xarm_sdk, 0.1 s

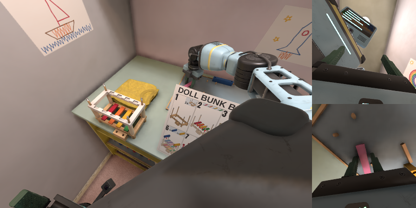R 584 -532 21, 0 0 -100, -99 -16 0, 37. L 225 92 306, 0 -20 98, 77 63 13, 110. Base. Head -30 50. Camera 160 -39 551, 56 -32 -76, -50 -87 0
right.set_servo_cartesian([584.3, -531.9, 20.8, 179.7, 0.0, -80.9])
right.set_gripper_position(288)
left.set_servo_cartesian([224.6, 91.9, 305.7, 7.6, 8.6, -49.4])
left.set_gripper_position(850)
base.move(0.0, 0.0, 0.0)
head.move(-30.1, 49.9)

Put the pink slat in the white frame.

right.set_servo_cartesian([584.4, -531.7, 20.9, 179.7, 0.0, -81.2])
left.set_servo_cartesian([224.8, 92.2, 305.8, 7.6, 8.6, -49.4])
